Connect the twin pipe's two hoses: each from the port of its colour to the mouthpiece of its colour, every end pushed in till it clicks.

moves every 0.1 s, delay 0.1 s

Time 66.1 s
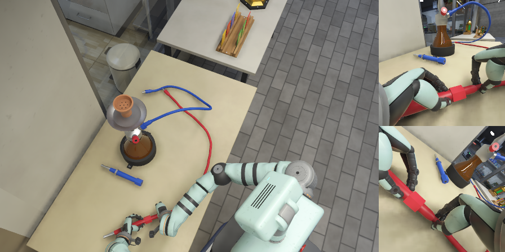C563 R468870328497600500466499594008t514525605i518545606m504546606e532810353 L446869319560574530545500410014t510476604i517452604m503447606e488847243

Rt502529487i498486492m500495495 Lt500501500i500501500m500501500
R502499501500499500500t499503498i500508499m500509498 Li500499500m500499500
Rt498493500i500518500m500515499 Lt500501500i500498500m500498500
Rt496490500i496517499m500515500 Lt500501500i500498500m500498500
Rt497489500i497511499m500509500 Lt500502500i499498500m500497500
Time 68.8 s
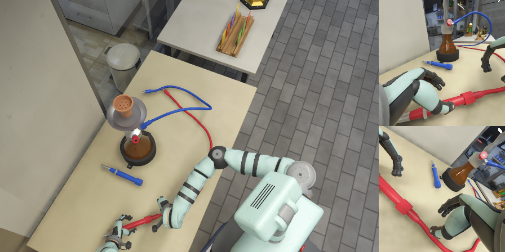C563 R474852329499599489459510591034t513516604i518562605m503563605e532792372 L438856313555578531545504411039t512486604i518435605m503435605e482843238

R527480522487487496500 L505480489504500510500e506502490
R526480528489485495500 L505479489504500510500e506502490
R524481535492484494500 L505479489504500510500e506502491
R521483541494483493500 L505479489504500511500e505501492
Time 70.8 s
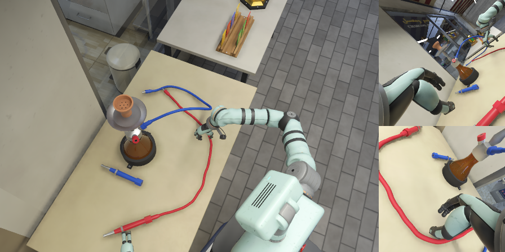C563 R521853414514599500401514499034t513516604i518563605m503563605e613808407 L444815290487583555521556420039t512486604i518435605m503435605e494846223

R517514504500496511500
R511508502500498507500
hold
R501500499
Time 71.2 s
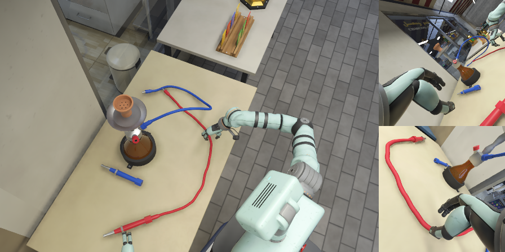C563 R527859416499600500400499494034t513516604i518563605m503563605e621811404 L445814289486582555520557420039t512486604i518435605m503435605e494846223

hold
hold
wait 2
R500499499
hold
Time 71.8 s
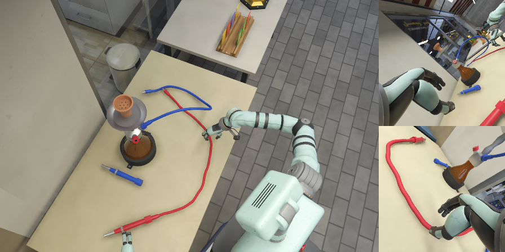C563 R527859416500600500400500494034t513516604i518563605m503563605e621811404 L444814289486582555520557420039t512486604i518435605m503435605e494846223

R500499499
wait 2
R500507498
R500516498
R500520498
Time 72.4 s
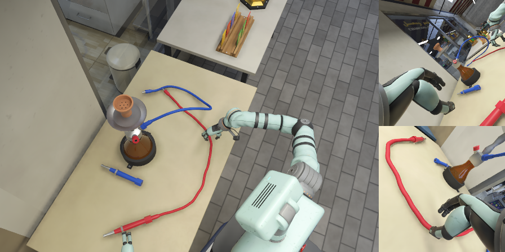C563 R527862416500600500400500494034t513516604i518563605m503563605e621813403 L444814289486582555520557420039t512486604i518435605m503435605e494846223

R500521499
R500519498500501500500
R501515498
R501508498
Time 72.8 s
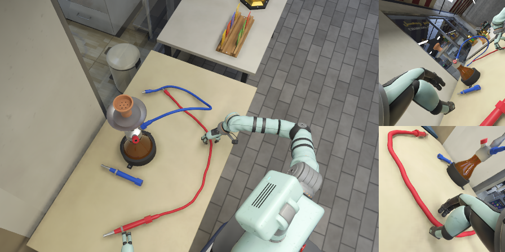C563 R526871415500600500400500494034t513516604i518563605m503563605e620818401 L444814289486582555520557420039t512486604i518435605m503435605e494846223

hold
Rt500505500i500496500m500495500
hold
R501502500
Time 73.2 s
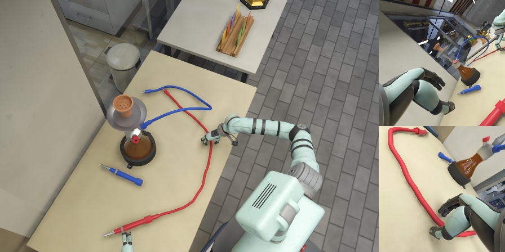C563 R526872415500600500400500495033t512516604i517562605m503561605e619818401 L444814289486582555520557420039t512486604i518435605m503435605e494846223

Ri500495500m500495500
Rt501505500
Ri500495500m500495500
Rt500505500i500495500m500495500
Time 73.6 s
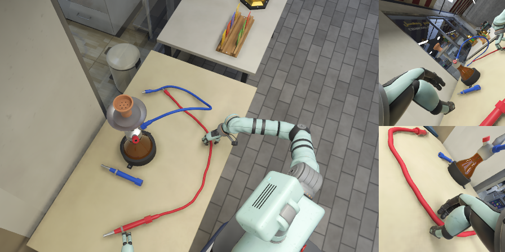C563 R526871415500600500400500495027t512518605i518559605m503555605e619818401 L444814289486582555520557420039t512486604i518435605m503435605e494846223

Rt500506500i500494500m500495500
Rt500506500i500494500m500495500
Rt500506499i500493499m500495500
Rt500506500i500492499m500495500
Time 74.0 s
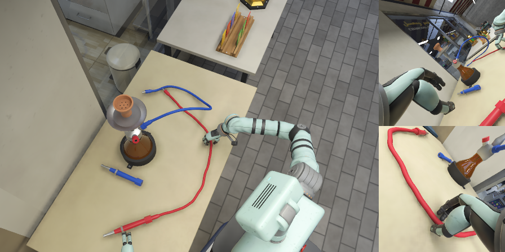C563 R526871415499600500400499495018t512522605i518556606m503549605e619818401 L444814289486582555520557420039t512486604i518435605m503435605e494846223

Rt500505500i500491499m500495500
Rt500505500m500497500
Rt500506500i500494500m500499500
Rt500502499i500495500
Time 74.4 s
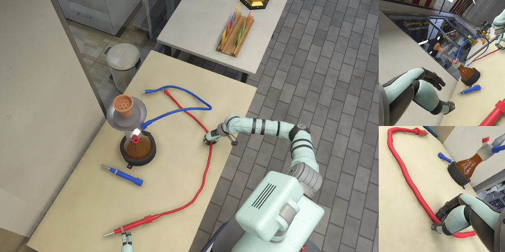C563 R526871415499600500400499494010t512525605i518548605m503548606e619818401 L444814289486582555520557420039t512486604i518435605m503435605e494846223

Ri500494499
R502504500t501514496i499493497m500494498
Rt504533486i498482490m501489494
Rt507546472i498472482m501484490
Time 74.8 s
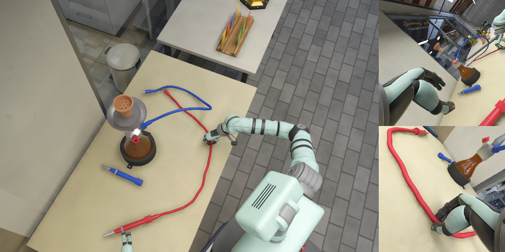C563 R526871415499600500400499495010t512524605i518546605m503547606e619818401 L444814289486582555520557420039t512486604i518435605m503435605e494846223

Rt508548467i497469479m501482489
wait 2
Rt508547467i497468479m501481489
Rt508548467i497467479
hold
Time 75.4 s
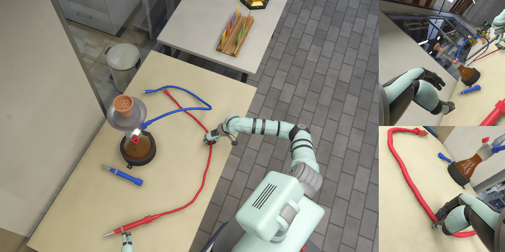C563 R526871415499600500400499494008t513526604i518547606m503547606e619818401 L444814289486582555520557420039t512486604i518435605m503435605e494846223

R502498500i497467478m502480488
R502486500i497467478
R500470498i497466478m502480488
R500457495t508549466
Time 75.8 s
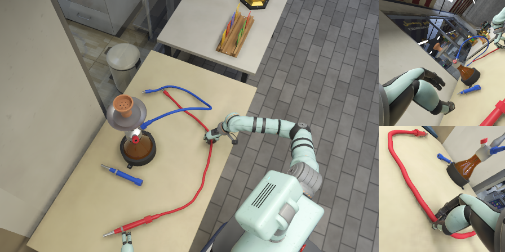C563 R526865415500600500400500495008t513526605i518546606m503547606e620814403 L444814290486582555520557420039t512486604i518435605m503435605e494846223

R499453491e502480509
R496454486i497466478m502480488
R493465477500501500500
R489479466i496465477
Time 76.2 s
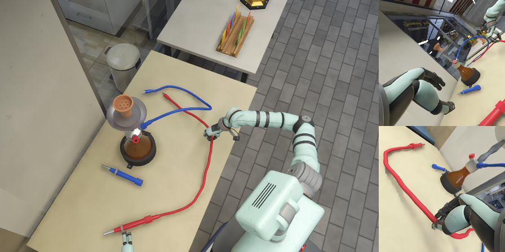C563 R524847409500600501400500495008t513526605i518546606m503546606e620806406 L445814289486582555520557420039t512486604i518435605m503435605e494846223

R486490458500501500500t508550465m502479488
R484496456499502500500
R483499456499502500500t508551465
R482499456500502500500i496466477m502479487e471519496
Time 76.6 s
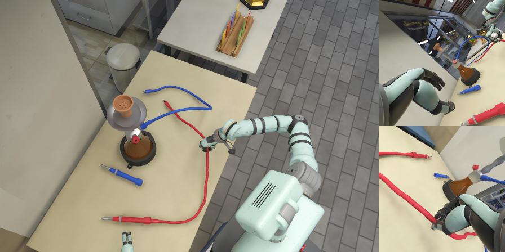C563 R517845390500600500400500498007t513525605i518544606m503546607e612809407 L444814289486582555520557420039t512486604i518435605m503435605e494846223

R482499456500502501500
R482499457499503501500
R482499457499503500500t508552464i496466477
R481499456500503500500
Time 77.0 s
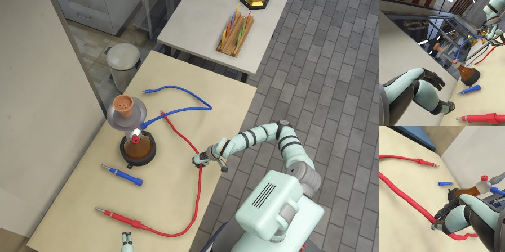C563 R509845370500600500400500502007t513525605i518544606m503545607e596817404 L444814289486582555520557420039t512486604i518435605m503435605e494846223

R482501456500503500500
R482502457500503500500
R482502457500504500500m502479487
R483504457499504501500
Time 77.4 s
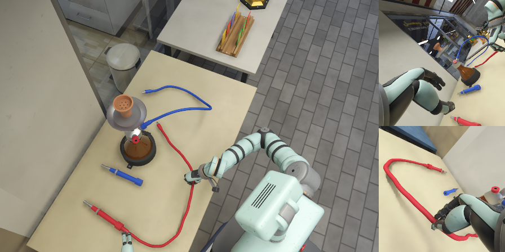C563 R500847351500600500400500507007t513525605i518544606m503545607e578823396 L444814289486582555520557420039t512486604i518435605m503435605e494846223

R484506457499503501500
R484507458500502500500i496465476
R484508458500502500500
R484509458500502501500
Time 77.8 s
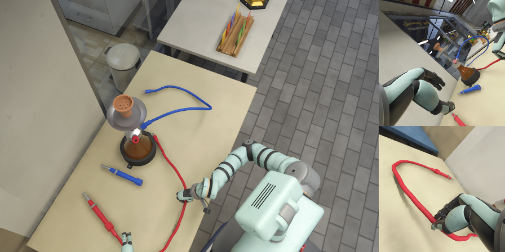C563 R492851332500600500401500511007t513525605i518544606m503545607e563828383 L444814289486582555520557420039t512486604i518435605m503435605e494846223

R485512459500502501500t509553463
R486514459
R486517460
R487521463m502479486
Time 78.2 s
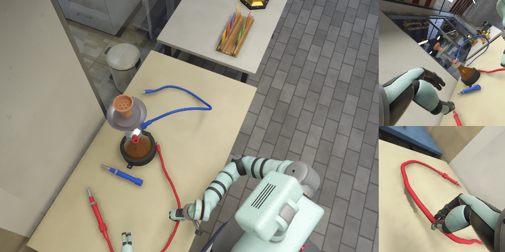C563 R485858314500600500401500513007t513525606i518544606m503544607e554832367 L444814289486582555520557420039t512486604i518435605m503435605e494846223

R489523469
R492523478
R496522486
R498520492e496498496
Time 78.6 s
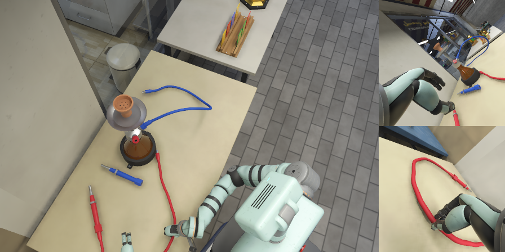C563 R481869303500600500401500513007t513525606i518544606m503544607e551833358 L444814289486582555520557420039t512486604i518435605m503435605e494846223

R500514496e494494501
R501508499t509554463m502480487
Ri496466476
hold
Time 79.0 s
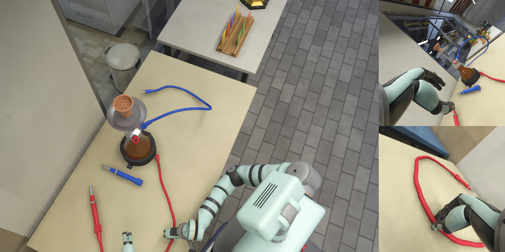C563 R480870302499600500401499513006t513524606i518543606m503543607e549831358 L445814290486582555520557420039t512486604i518435605m503435605e494846223

hold
Rt508551468i496469480m502483489
Rt504533485i499487493m501496495
Rt501505497i500509499m500512498
Rt501494499i501517500m500517499
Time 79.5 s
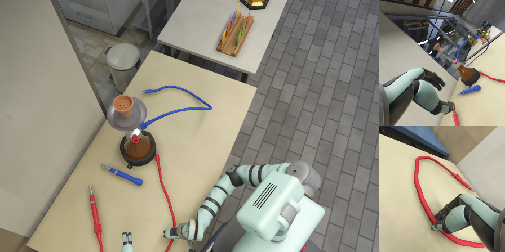C563 R481871302500600500401500513009t511525605i515546606m503546605e549831358 L445814289486582555520557420039t512486604i518435605m503435605e494846223

Rt502492499i503517499m500517500
Rt502490500i503516499m500509500
Rt503491500i502513499m500505500
Rt503491501i502509500m500503501
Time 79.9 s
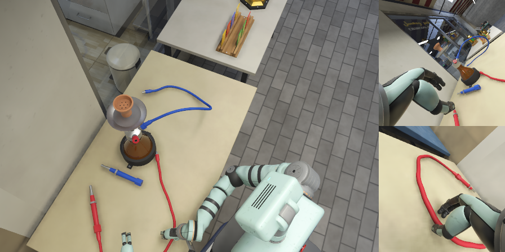C563 R480872302500600500401500513028t511521603i519564604m503560604e549831358 L444814289486582555520557420039t512486604i518435605m503435605e494846223

R502498500i500503500m500504501
R502490500t502499501i499500501m500502501e496496502
R501480501t502522495i498486499m500494498e491488506
R501474501t504540484i498475494m500486495e489485507
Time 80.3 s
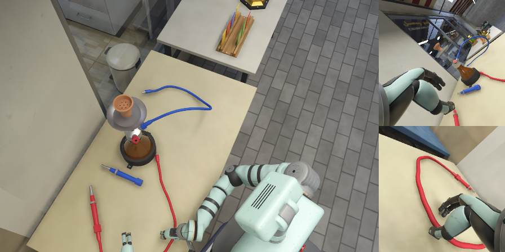C563 R480868302500600500401500513029t514521604i518564605m503561605e547829360 L444814289486582555520557420039t512486604i518435605m503435605e494846223

R502475500t499497501i500500501m500500501e492489503
R502479500t498487504i500504502m500504502e495495500
R501486500t497477507i501509503m500507503e497497499
R501494500t499489502e498499499
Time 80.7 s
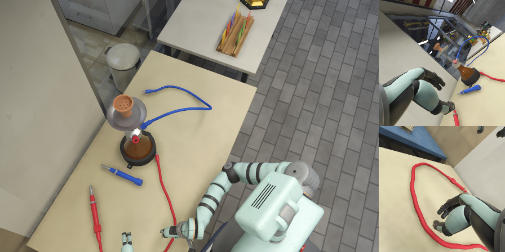C563 R480859302500600500401500513023t513524604i518559605m503559605e545826361 L444814289486582555520557420039t512486604i518435605m503435605e494846223

hold
Ri500501500m500501500
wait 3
R502499501
hold
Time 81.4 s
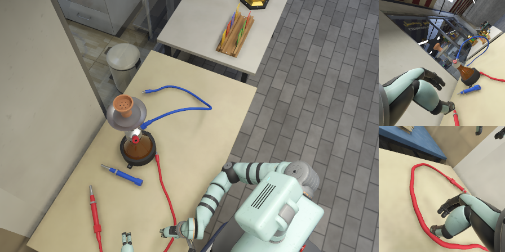C563 R480859302500600500401500513030t513518604i518561605m503561605e545826361 L444814289486582555520557420039t512486604i518435605m503435605e494846223

hold
hold
L498494512497503502500t500501500i500499500m500499500
L494489525494506503500
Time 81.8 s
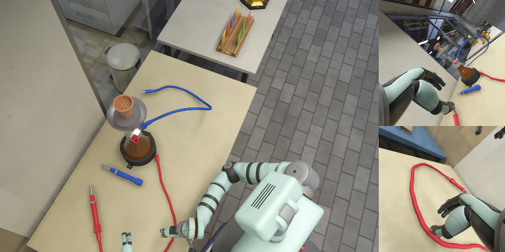C563 R480859302500600500401500513030t513518604i518561605m503561605e545826361 L444813291486583554518556419039t512486604i518435605m503435605e491845223

L493486537491508504500e458481519
L493486546489510506500e454476528
L497489551489512506500e460476533
L502495552491512506500e470481537
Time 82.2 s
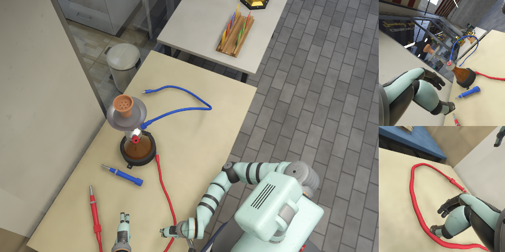C563 R480859302500600500401500513030t513518604i518561605m503561605e545826361 L440809310488590542501543410040t512487604i518434605m503434605e472835234

R502498500 L508507549494512506500e486493538
L511518545496513506500e500504536
L510527541498512505500e509510534
L507533538499511503500e514512531
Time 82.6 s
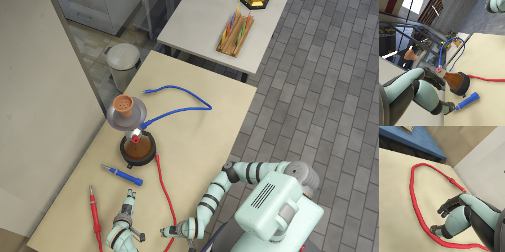C563 R480859302500600500401500513030t513518604i518561605m503561605e545826361 L443817330488592538481535408040t512487604i518434605m503434605e470835250

L501535537498510502500e512508531
L495534537497509502500e508502531
L490532536496508502500e502495532
L486528534495507502500e497489532
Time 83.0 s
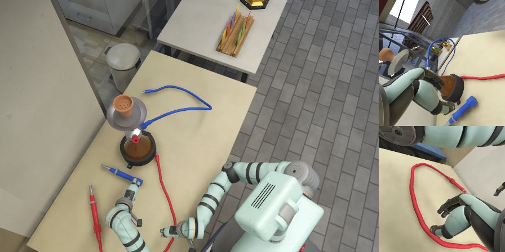C563 R480859302500600500401500513030t513518604i518561605m503561605e545826361 L441833347492593535467531411040t512487604i518434605m503434605e473835263

L487520527496506502500
L491512519497504501500
L496505510
hold
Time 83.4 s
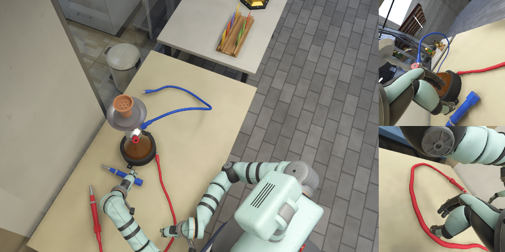C563 R480859302500600500401500513030t513518604i518561605m503561605e545826361 L436840355493595531461526412040t512487604i518434605m503434605e471831272

L501498499500500501500
hold
L501498500
R501498501
Re497506500 L501497500e497505502
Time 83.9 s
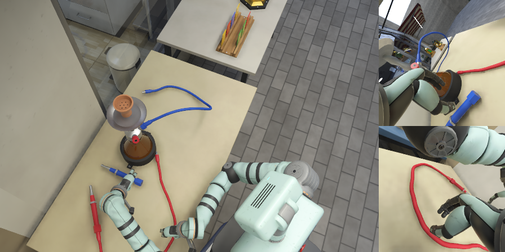C563 R480859302500600500401500513030t513518604i518561605m503561605e545826361 L436839355493595531460526412040t512487604i518434605m503434605e471831272

R502497500e495512500 Le494510503
Re493515500 Le491513502
Re492517499 L501496501e489513502
Re491520498 Le488515503
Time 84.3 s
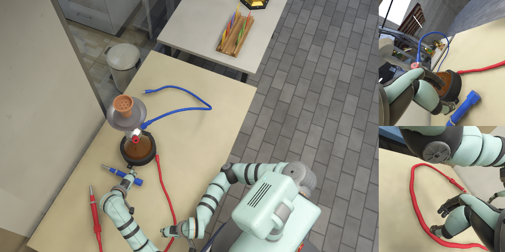C563 R480859302500600500401500513030t513518604i518561605m503561605e543833361 L436839355492595531460526412040t512487604i518434605m503434605e468836272

Re490521497 Le487516503
Re490521496 L502497500e487515503
R501498500e491520495 Le488514503
Re492518495 L502498500e489512504
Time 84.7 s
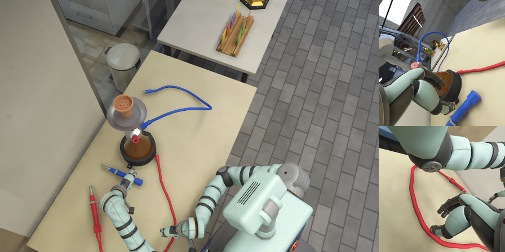C563 R480859302500600500401500513030t513518604i518561605m503561605e539842359 L436839355492595531460525412040t512487604i518434605m503434605e462843273

R501499500e493515496 L501499500e490510503
Re495511497 Le493507503
R502499500 L502499500
hold
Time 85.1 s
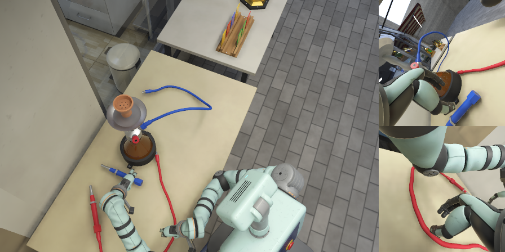C563 R480859302500600500401500513030t513518604i518561605m503561605e536848357 L436840355492595531460526412040t512487604i518434605m503434605e459846274

hold
hold
hold
hold
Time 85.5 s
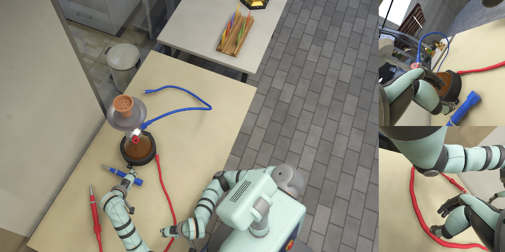C563 R480859302500600500401500513030t513518604i518561605m503561605e537848358 L436840355493595531460526412040t512487604i518434605m503434605e459846274

R497496511501500500500e494490516 L497503503
R493493524502500499500e490477533 L494507506
R489491536502499499500e494474539 L490511510
R486489544502499499500e501480536 L488514512
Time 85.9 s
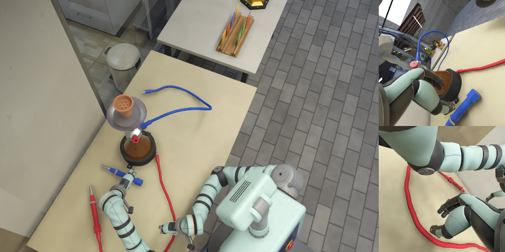C563 R478857309500600502401500513030t513518604i518561605m503561605e534840369 L434842357493595531460526412040t512487604i518434605m503434605e460846276

R486488547502499498500e505485532 L487516513
R486488547503499498500e506478534 L486516513
R488488548503498498500e509478534 L487515512
R490488549501498498500 L489512511
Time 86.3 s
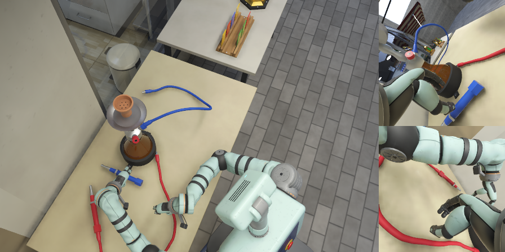C563 R471853330503600506401502511030t513518604i518561605m503561605e537831383 L427850363493595531460526412040t512487604i518434605m503434605e461845281

R491489550500498498500 L492510509
R492489551501498498500 L494507506
R495488550500498498500 L497502503
R499488550498497498500 L500499500
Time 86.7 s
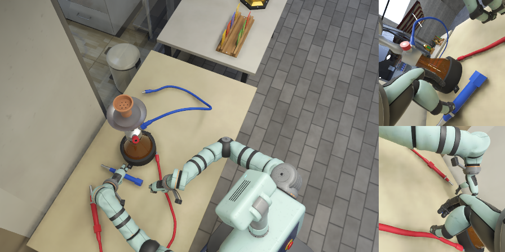C563 R467848353507600507400506507030t513518604i518561605m503561605e543827394 L423855367493595531460526412040t512487604i518434605m503434605e461843284

R505490550496497497500
R512491549495497497500
R521492546493496496500
R531493540490496496500e531503520
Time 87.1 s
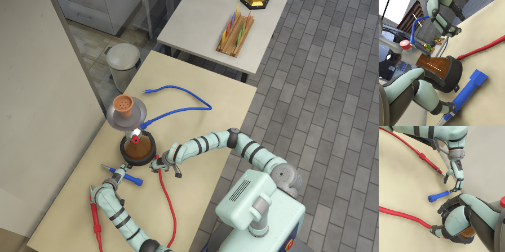C563 R470844375511599500401511501030t513518604i518561605m503561605e554825404 L423855367493595531460526412040t512487604i518434605m503434605e461843284

R540495530488497497500e537507518
R547498520487498497500
R551500511487499497500
R552502505488499498500
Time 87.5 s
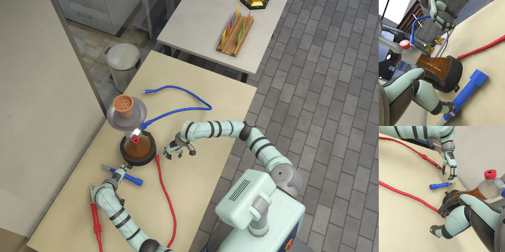C563 R488843387515597483401514494030t513518604i518561605m503561605e573827412 L423855367493595531460526412040t512487604i518434605m503434605e461843284

R552502500489500499500
R553503497489501499500e552510502
R553503496490501500500e553511497
R552503495491501501500e555508493
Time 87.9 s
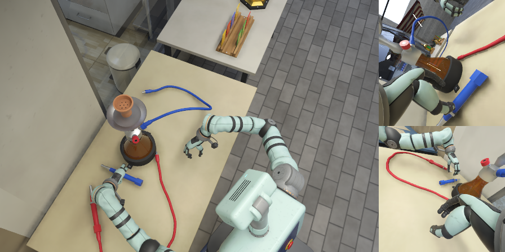C563 R512844387514593467401513493030t513518604i518561605m503561605e598831413 L423855367493595531460526412040t512487604i518434605m503434605e461843284

R553503494492502502500e558505488
R553502494493502503500e560505482
R553502495495503504500e560506475
R553502497497504505500e559508467
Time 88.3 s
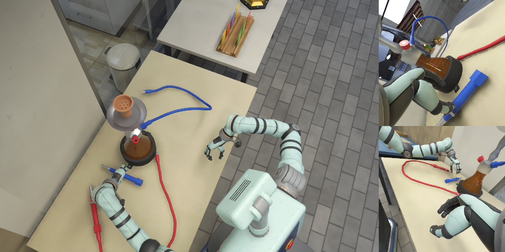C563 R535845385508590457400506495030t513518604i518561605m503561605e626834404 L423855367493595531460526412040t512487604i518434605m503434605e461843284

R554500500499504507500e556512457
R553498503501505508500e551515449
R550497508503506510500e541517445
R546496512506506512500e530518445
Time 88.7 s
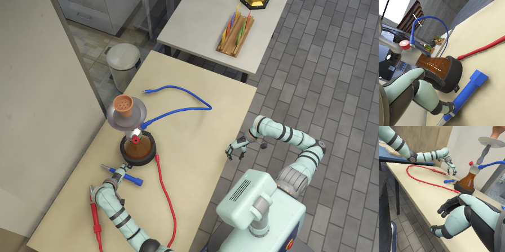C563 R557845386492590458400492503030t513518604i518561605m503561605e649841382 L423855367493595531460526412040t512487604i518434605m503434605e461843284

R540495516508506512500e518518452 L500499499
R533494520510507511500e507517461
R526493522511507511500e499517471
R521493523511506511500e493517480
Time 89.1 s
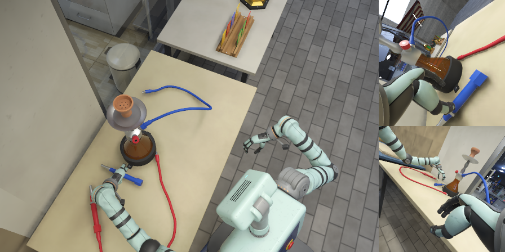C563 R573843395470591472405472510030t513518604i518561605m503561605e653848363 L423854367492595531460526412040t512487604i518434605m503434605e461843284

R517493524512506511500e488518488
R513492526512506511500e485519494
R510492526512505511500
R508492524512505510500
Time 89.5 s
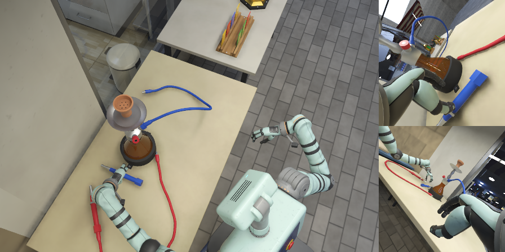C563 R579839407452588492412453511030t513518604i518561605m503561605e648856359 L423855367493595531460525412040t512487604i518434605m503434605e461843284

R506494519510505508500
R504496513507503506500
R502497506
hold
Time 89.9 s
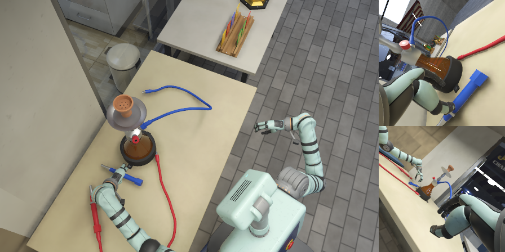C563 R581837416443582506419442509030t513518604i518561605m503561605e643860360 L423855367492595531460525412040t512487604i518434605m503434605e461843284

hold
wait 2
R500498498
R499498497 L499498498
hold
